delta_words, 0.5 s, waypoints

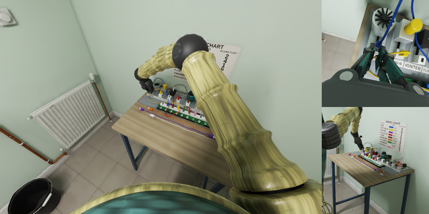R -84 622 850, 21 88 43, 89 1 -46, 12. Base. Camera 684, 0 69 72, 100 0 0

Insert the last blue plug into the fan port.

R down 8 close 4 B500500500
